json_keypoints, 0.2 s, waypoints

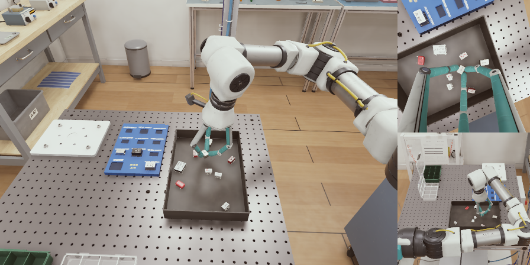R 445 -418 941, 14 -14 -98, -80 -60 -3, 13, tips 0 -21 199, 8 4 199, -8 4 199. Base. Camera 452 94 1482, 3 -74 -67, -100 -4 1
{"arm": {"points": [427.7, -401.4, 1058.8, 458.2, -407.9, 941.8, 432.0, -427.8, 940.6], "thumb": [0.0, -20.6, 199.5], "index": [8.2, 4.2, 199.1], "middle": [-7.8, 4.3, 198.9]}, "base": [0.0, 0.0, 0.000]}

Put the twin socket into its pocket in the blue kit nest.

{"arm": {"points": [451.6, -409.2, 1075.4, 498.4, -420.2, 964.3, 477.7, -443.3, 962.3], "thumb": [0.0, -18.7, 198.7], "index": [8.4, 3.1, 199.0], "middle": [-7.3, 1.8, 199.4]}, "base": [0.1, 0.1, 0.000]}
